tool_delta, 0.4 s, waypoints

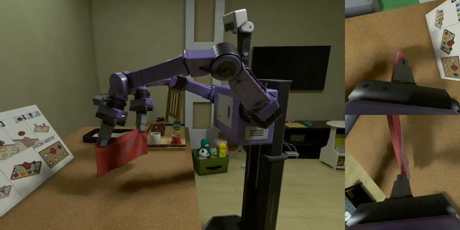R -135 233 778, -2 95 -32, -83 16 53, 2. L -239 231 616, -34 91 -22, -83 -18 53, 2. Base. Camera 410, 0 22 98, 100 1 0

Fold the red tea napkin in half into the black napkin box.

R549507504498518525501 L541549516481513518501 B500500500
